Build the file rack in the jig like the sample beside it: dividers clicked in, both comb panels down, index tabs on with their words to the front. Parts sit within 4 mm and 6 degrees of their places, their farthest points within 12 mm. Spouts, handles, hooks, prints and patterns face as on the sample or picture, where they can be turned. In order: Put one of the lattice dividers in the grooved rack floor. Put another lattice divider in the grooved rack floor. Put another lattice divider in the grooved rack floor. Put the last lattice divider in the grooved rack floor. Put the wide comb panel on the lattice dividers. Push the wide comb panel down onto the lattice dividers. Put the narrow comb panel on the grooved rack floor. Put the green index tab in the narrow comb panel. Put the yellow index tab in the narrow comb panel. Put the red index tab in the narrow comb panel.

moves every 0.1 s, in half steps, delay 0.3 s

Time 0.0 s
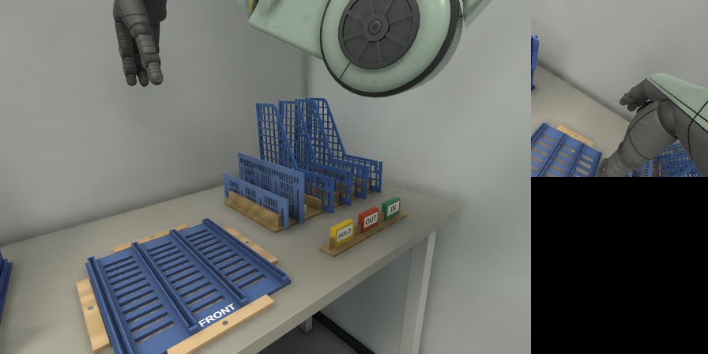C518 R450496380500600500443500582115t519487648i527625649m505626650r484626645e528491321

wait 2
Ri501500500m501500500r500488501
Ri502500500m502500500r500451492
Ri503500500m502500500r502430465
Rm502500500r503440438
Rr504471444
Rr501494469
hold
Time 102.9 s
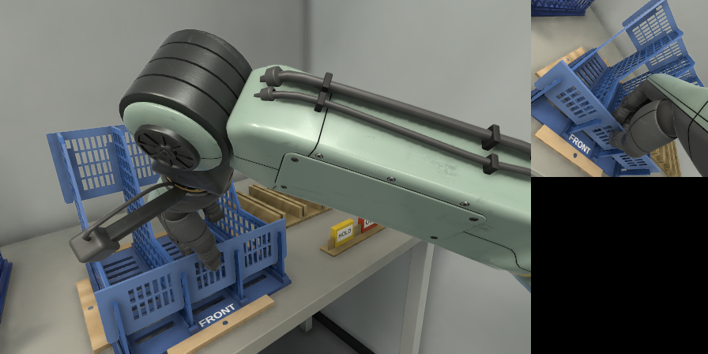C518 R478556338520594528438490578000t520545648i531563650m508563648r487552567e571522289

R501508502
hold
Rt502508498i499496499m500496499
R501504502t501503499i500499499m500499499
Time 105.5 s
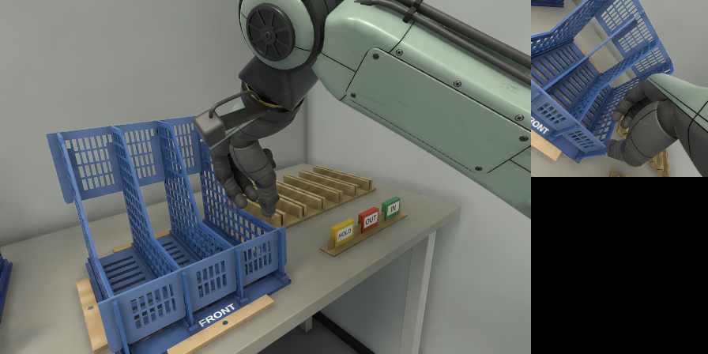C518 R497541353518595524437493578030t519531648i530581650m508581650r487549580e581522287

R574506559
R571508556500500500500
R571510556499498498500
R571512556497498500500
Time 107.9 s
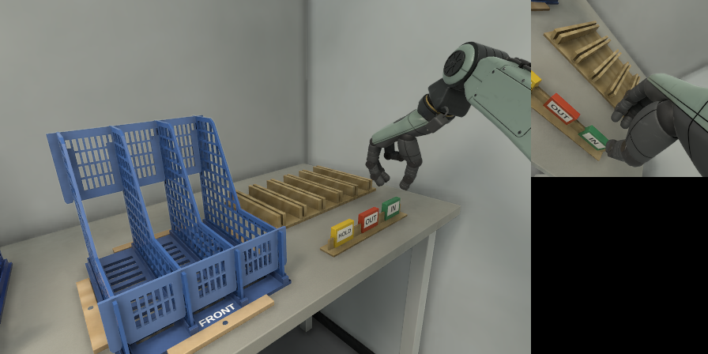C518 R567556408514598517435496576030t519531648i530581650m508581650r487549580e580522295

R500526500
R500514500i500496500m500495500
R500504500t500503500i500496500m500495500
R500500500i500496500m500495500
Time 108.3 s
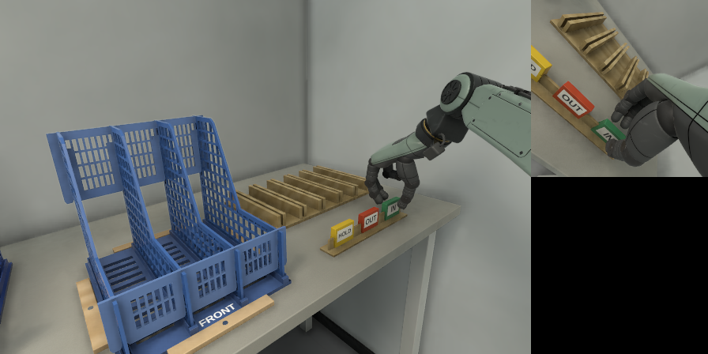C518 R567567408513598517435496576028t519533648i530580650m508579650r487549580e580522293

Rt500503500i500496500m500495500
Rt500503500i500496500m500495500
Rt500503500i500496500m500495500
Rt500503500i500495500m500495500
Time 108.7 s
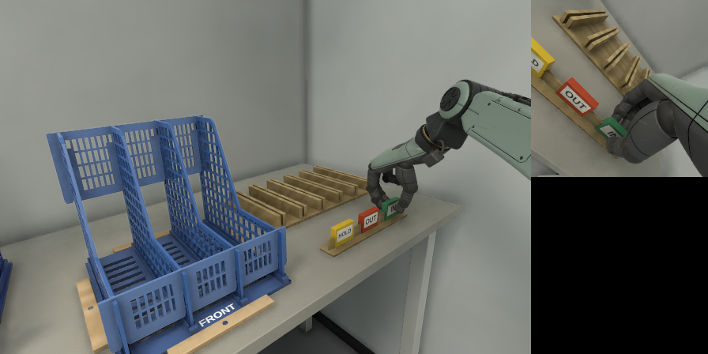C518 R567569408513598517435495576018t520537648i530574650m508572650r487549580e580522293

Rt499503501i500495500m500501500
Rt499500500i500499500m500499499
Rt500504499i500499499m500497498r500500499
R502498499t501507497i499497498m500494497r500500496
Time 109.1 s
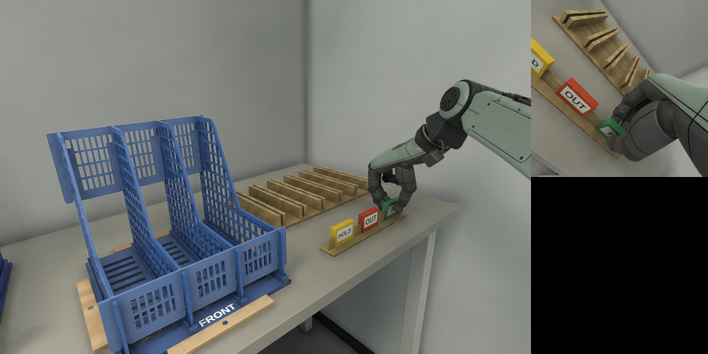C518 R567569408513598517435495576011t520539648i530570650m508568650r487549580e580522293

R500482500t501509497i499495498m500494498
R500466500r500500496
R500462500m499494498r500500497
R500466500t501509498r500500497
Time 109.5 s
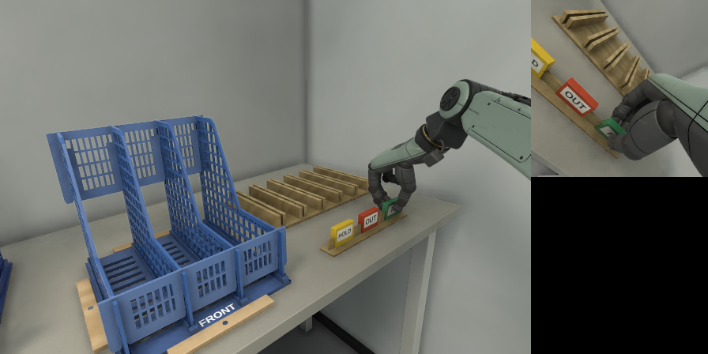C518 R567569408513598517435495576009t520540649i531569650m508568650r487549579e580522293

R500480500r500500497
Rm500495498r500501497
R500500500
Rr500501497
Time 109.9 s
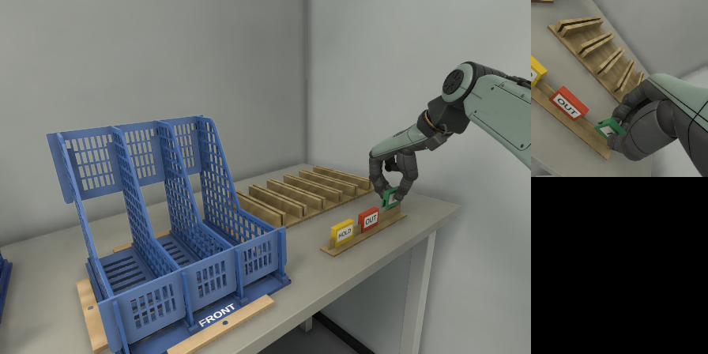C518 R567562408513598517435495576008t520541648i530569650m508567650r487549574e580522294

R500496500
R499478498
R492460493r500501498
R468450477499500498500
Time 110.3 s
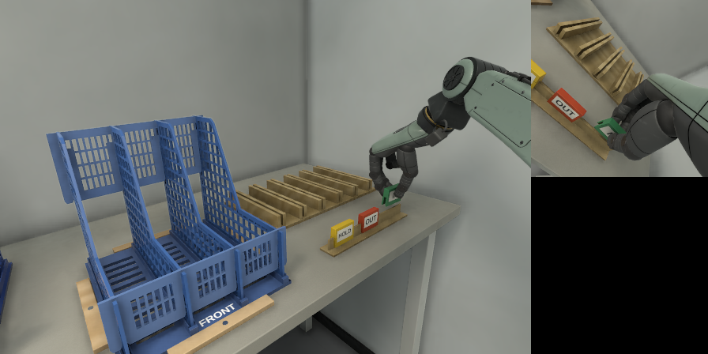C518 R567561408513598517435495576008t520541648i531569650m508567650r487550570e580522294

R443450456
R426462441499498498500
R417476436499498498500
R416484434499500498500
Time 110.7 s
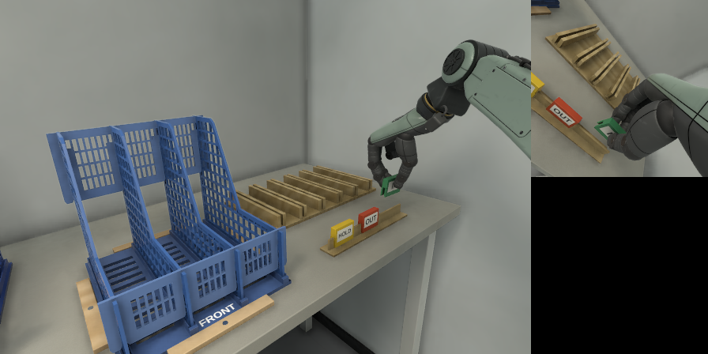C518 R564553406513598517435496576008t520541648i531569650m508567650r487551568e580522293

R416486434499500498500
R417484436
R418484437497498500500
R420486436
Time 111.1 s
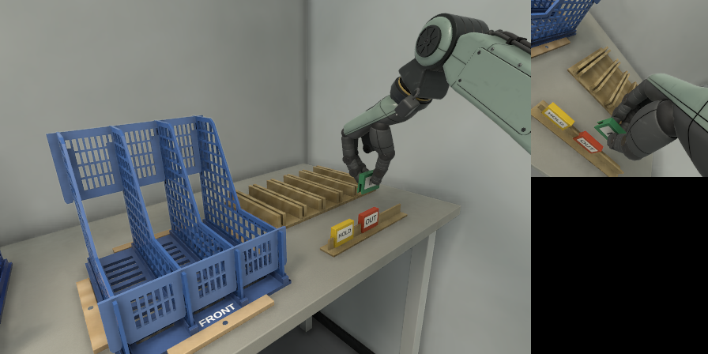C518 R547547392515597517435497576008t520541648i531569650m508567650r487551567e581522285

R420488436
R420490439497500500500
R420494439
R418498437497498500500
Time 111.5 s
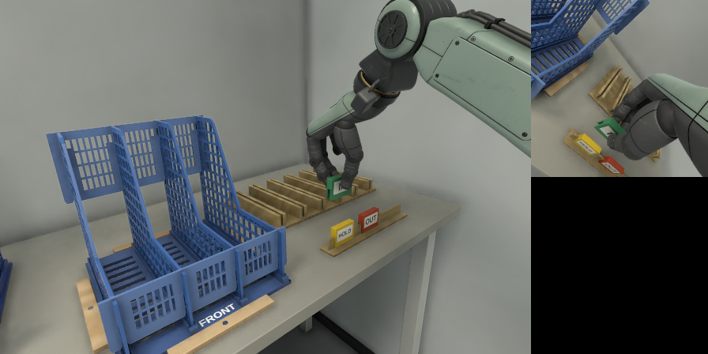C518 R529543377516597516434499575008t520541648i531569650m508567650r487551567e584522282

R418500437
R416500437499498498500
R416500434
R413500434497500500500
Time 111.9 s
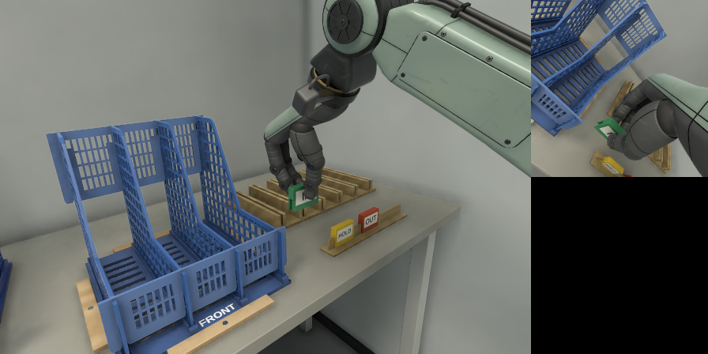C518 R511542363517597515434500575008t520541648i531569650m508567650r487551567e584522285

R413500434
R413500434497498500500
R416500434
R417500436497500500500
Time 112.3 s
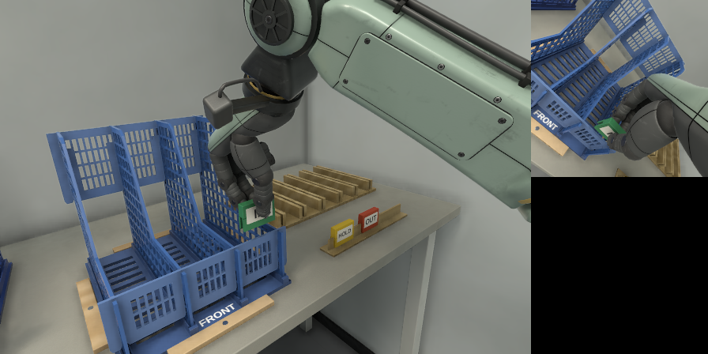C518 R494542350518597515434501575008t520541648i531569650m508567650r487551567e576522290

R421500438497500500500
R436506449
R455514467499498498500
R478514482
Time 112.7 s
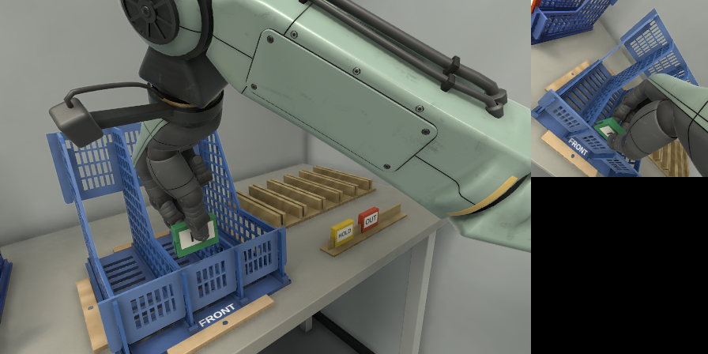C518 R473542334519597514434502575008t520541648i531569650m508567650r487551567e562520291

R493506495
hold
hold
hold
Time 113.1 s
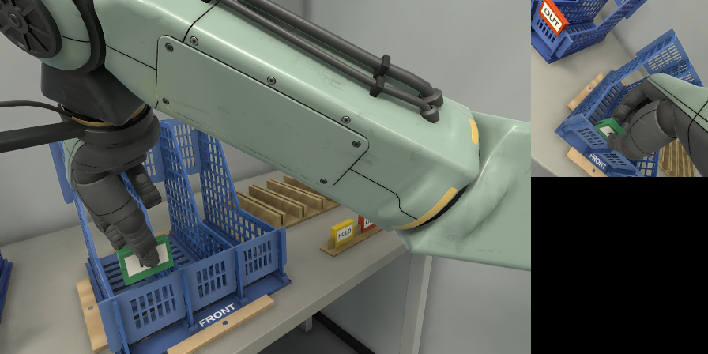C518 R462544325521597514433504574008t520541648i531569650m508567650r487551567e553518290

R500502500t501515495i499493498m499492497r500500501
R500508500t501519494i499491497m499490496
R500510500t501520493i498490496r500501500
R500510500m500489495
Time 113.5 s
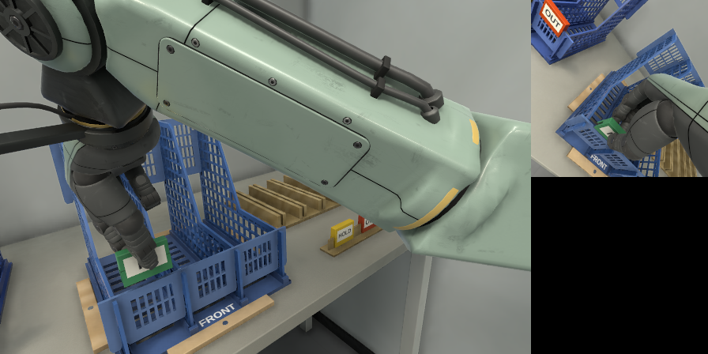C518 R462544325520597513433504574008t520541648i531569650m508567650r487551567e553519290

R500512500i498490497
R500512500
R500510500501500502500
R501512502
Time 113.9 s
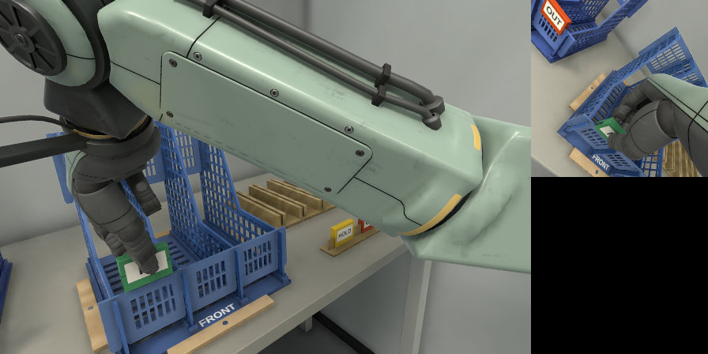C518 R462547325520597513433504574007t520542648i530568649m509567650r487552568e554519290

R503512500
R502512499
R500514500
R500516500
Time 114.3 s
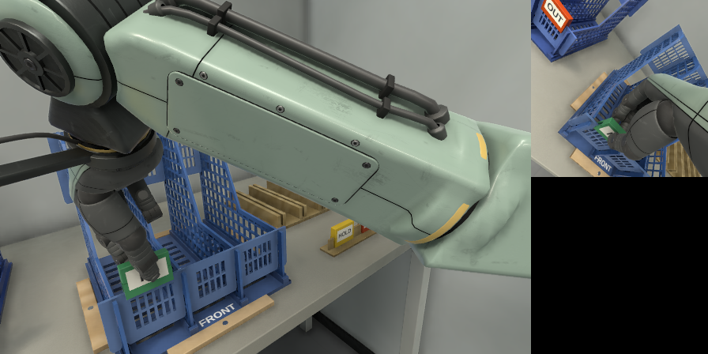C518 R462549326520597514433503574007t520541648i531568650m509567650r487552567e555519290

R502516499
R502516499
R500514500
R500510500
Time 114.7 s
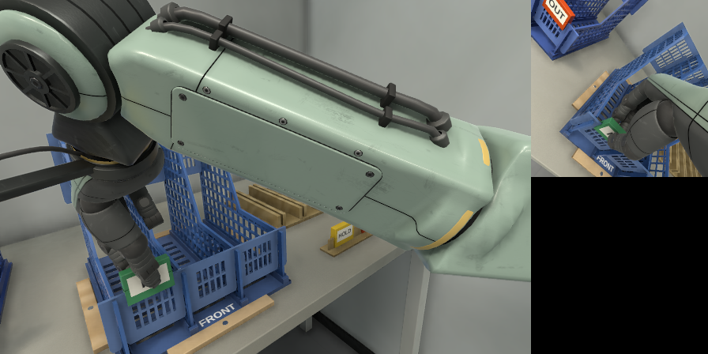C518 R462551326520597514433503574007t520541648i531568650m509566650r487552567e556519290

R500500500t502520494m498489495
hold
hold
hold
